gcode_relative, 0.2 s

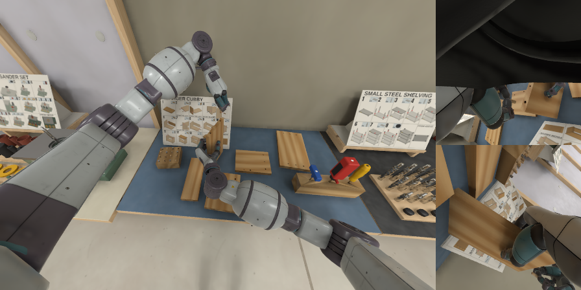R 719 66 921, 93 -36 1, 36 93 -1, 11, tips 24 40 153, 31 71 154, 8 72 154. L 783 35 1078, 12 -26 -96, 87 49 -2, 0, tips 24 -47 134, 27 -68 136, 9 -56 79. Base. Head 5 46. Camera 200 6 1436, 70 6 -72, 8 -100 0

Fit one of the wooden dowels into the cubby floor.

T1 G91 G1 X0.0 Y0.0 Z0.0 A0.0 B0.0 C0.0 S0.0
T2 G91 G1 X0.2 Y-0.4 Z-0.6 A-0.1 B-0.2 C-7.3 S0.1
T2 M100 (thumb) 1.0 -2.0 -1.0
T2 M100 (index) 1.0 2.0 -2.0
